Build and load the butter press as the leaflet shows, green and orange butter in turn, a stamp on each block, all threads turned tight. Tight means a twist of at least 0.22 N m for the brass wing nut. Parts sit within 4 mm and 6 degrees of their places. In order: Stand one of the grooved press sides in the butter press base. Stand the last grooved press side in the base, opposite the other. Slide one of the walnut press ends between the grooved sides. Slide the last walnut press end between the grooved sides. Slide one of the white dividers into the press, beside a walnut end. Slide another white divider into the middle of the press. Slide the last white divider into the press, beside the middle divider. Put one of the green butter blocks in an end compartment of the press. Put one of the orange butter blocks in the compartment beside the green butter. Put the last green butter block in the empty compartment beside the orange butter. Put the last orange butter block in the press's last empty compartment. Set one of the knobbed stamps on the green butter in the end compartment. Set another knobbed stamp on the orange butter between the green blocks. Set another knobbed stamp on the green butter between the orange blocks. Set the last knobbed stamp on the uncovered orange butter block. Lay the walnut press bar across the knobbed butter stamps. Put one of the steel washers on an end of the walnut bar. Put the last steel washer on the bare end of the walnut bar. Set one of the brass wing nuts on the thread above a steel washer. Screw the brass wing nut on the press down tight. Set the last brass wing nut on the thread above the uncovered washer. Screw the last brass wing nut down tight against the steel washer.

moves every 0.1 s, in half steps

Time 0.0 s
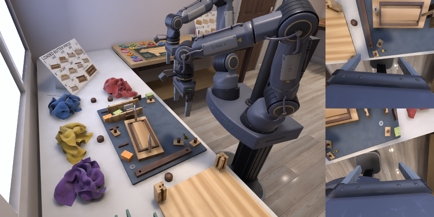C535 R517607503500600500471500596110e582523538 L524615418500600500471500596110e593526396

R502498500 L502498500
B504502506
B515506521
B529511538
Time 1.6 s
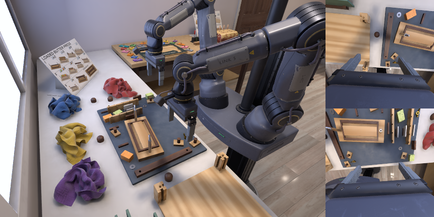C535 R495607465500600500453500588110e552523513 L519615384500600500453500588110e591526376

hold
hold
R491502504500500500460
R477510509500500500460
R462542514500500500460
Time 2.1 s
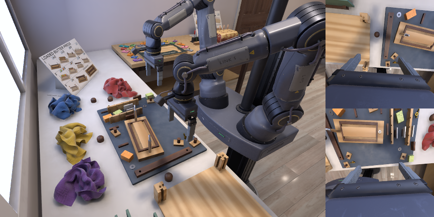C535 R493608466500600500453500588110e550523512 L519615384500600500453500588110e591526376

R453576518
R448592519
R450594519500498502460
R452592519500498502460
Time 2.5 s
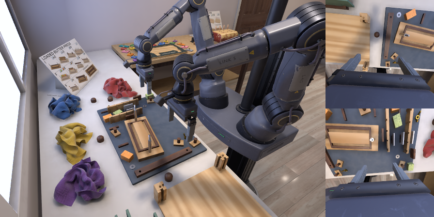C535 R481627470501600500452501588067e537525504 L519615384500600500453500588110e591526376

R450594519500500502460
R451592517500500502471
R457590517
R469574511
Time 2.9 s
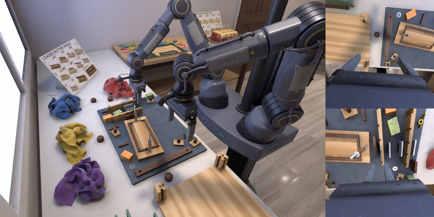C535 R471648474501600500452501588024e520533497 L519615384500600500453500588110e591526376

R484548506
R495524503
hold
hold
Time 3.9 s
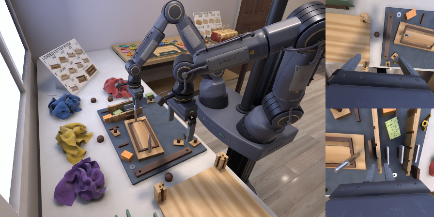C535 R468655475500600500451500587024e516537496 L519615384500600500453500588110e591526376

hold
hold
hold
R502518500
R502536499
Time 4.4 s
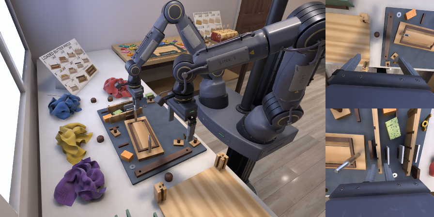C535 R468656475500600500451500587024e515538496 L519615384500600500453500588110e591526376

R500540498
R502532500500500500476
R502516500
hold
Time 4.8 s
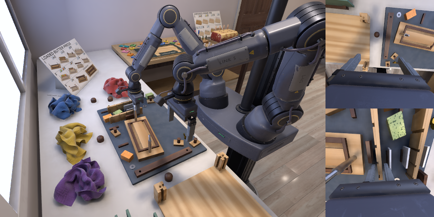C535 R468663475501600500451501587024e511541494 L519615384500600500453500588110e591526376

hold
hold
hold
R502496500
R502478500
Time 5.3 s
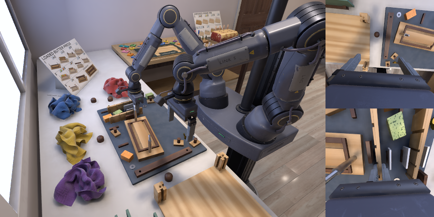C535 R468663475500600500451500587011e511541494 L519615384500600500453500588110e591526376

R502454500
R502426500
R502404500
R502394499
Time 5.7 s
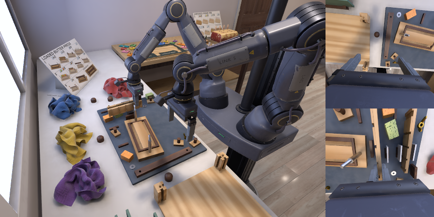C535 R468648475500600500451500587011e519534498 L519615384500600500453500588110e591526376

R502398499500498500500
R501404496498486500500
R502418490496468499500
R503452472497454497500
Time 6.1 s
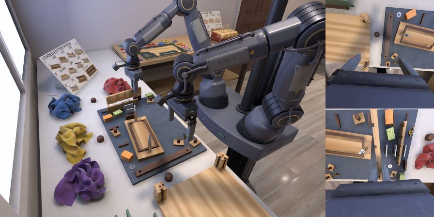C535 R468627474500600498441502580011e529529502 L519615384500600500453500588110e591526376

R499484451497446497500
R498500438497440497500
R501504436497438497500
R502506439497440497500
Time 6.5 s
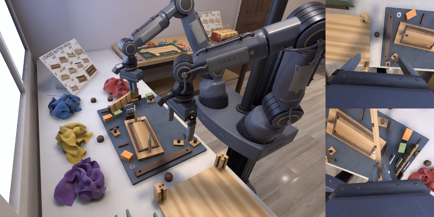C535 R468626462505600497412505547011e525531499 L519615384500600500453500588110e591526376

R502506441495442497500
R502506439495440497500
R502506439497440497500
R502506439499440496500
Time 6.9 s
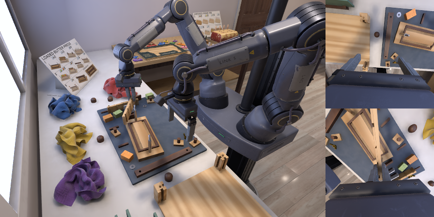C535 R468628448509600497400509504011e518535494 L519615384500600500453500588110e591526376

R501512443499442496500
R501536461499450498500
R501562480499462498500
R502584492500480498500
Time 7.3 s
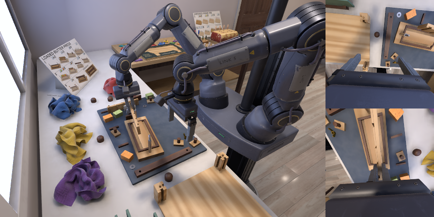C535 R468636439512599501407512466011e510542487 L519615384500600500453500588110e591526376

R502590499500494500500
R504576501
R501548502
R502522500
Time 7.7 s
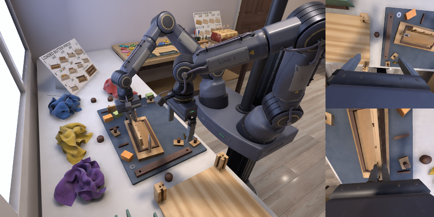C535 R468652439512599502408512464011e504548484 L519615384500600500453500588110e591526376

R502506500
hold
hold
R502500500
R500504500
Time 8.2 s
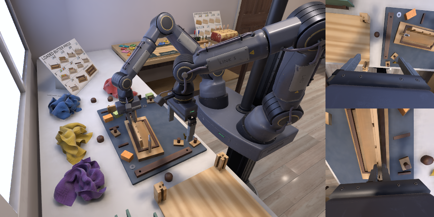C535 R468654439512599502407512464011e504548484 L519615384500600500453500588110e591526376

R500508502
R500508502
hold
R498502501
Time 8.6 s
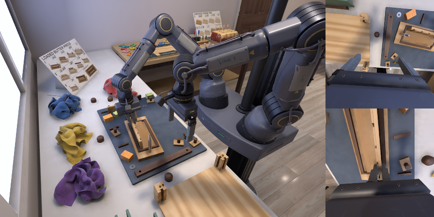C535 R467655439512599502407512464011e503549484 L519615384500600500453500588110e591526376

R497502503499498504500
R500502502498500510500
R504502501494500515500
R506504501496500516500
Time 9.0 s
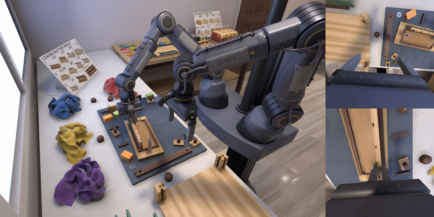C535 R467656440504600499407504463011e505548484 L519615384500600500453500588110e591526376

R506504501499500512500
R504504501501500506500
R504502499501500502500
R502502499
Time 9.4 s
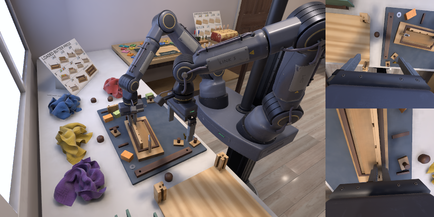C535 R467657440499600500407499464011e506546483 L519615384500600500453500588110e591526376

R502500500
hold
hold
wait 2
R502498500500500500510 L507484487
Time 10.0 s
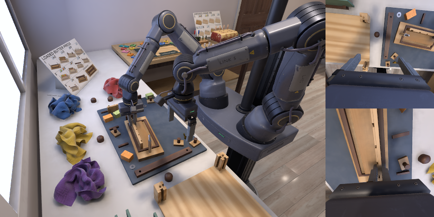C535 R467657440500600500407500464011e506546483 L519615384500600500453500588110e591526376

R502496500500500500509 L512470468
R502480500 L521468439
R502460500500504500500 L529474414
R498438508500520500500 L537482398
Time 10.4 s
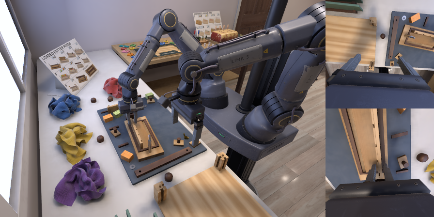C535 R467653440500600500406500465020e508544485 L523609371500600500453500588110e598525373

R489428522502538500504 L535488395
R473444545500552500500 L534494399
R460468566500560500500 L533498403
R455496578500560500500 L523506427
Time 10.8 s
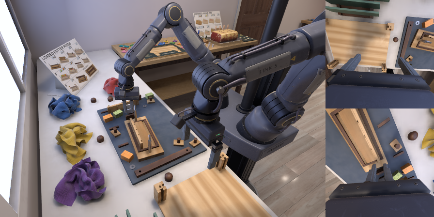C535 R462642449500600500400500500021e513539489 L530607349500600500453500588110e603526369

R452510579500562500500 L515512452
R452518579500562500500 L509508478
R455520576500560500500
R455522576500560500500
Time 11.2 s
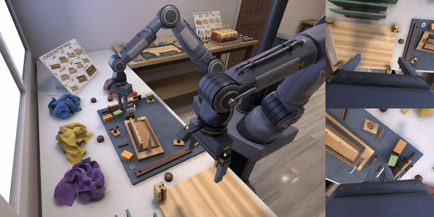C535 R451645466500600500411500546024e510542493 L532609342500600500453500588110e603526367

R455524576500560500500
R455526576500560502500
R460526566500556502500
R472524549502544500500
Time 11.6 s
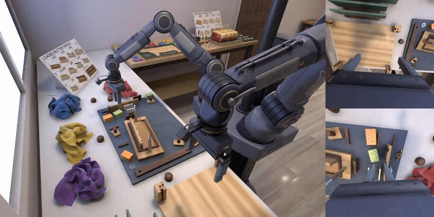C535 R441651482500600500440500580024e504548495 L532609342500600500453500588110e603526367

R485520529502528500500
R493512513 L502500499
R499504504500504502500
R502498500
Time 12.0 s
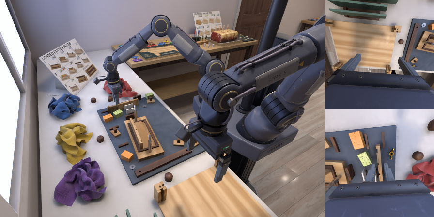C535 R438655486500600500451500587024e502551496 L532609342500600500453500588110e603526367

hold
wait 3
L504498501
hold
hold
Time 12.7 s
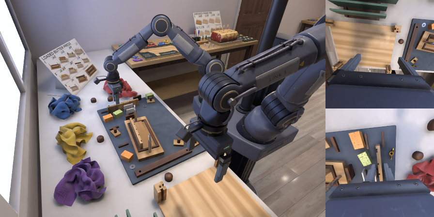C535 R439654486500600500451500587024e502551496 L532609342500600500453500588110e603526367

L502498500
hold
R502508499
R500528498
R499538498
R500536500
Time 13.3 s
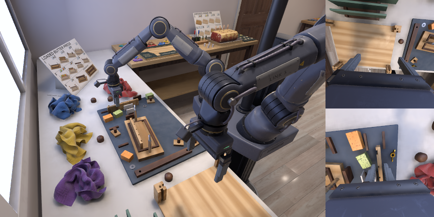C535 R438660485500600500451500587024e500553495 L532609342500600500453500588110e603526367

R502524500500500500476
hold
hold
hold
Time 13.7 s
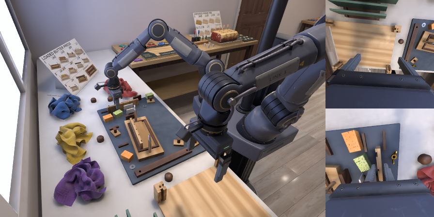C535 R438663486500600500451500587017e499555495 L532609342500600500453500588110e603526367

hold
hold
R502488500
R502470500
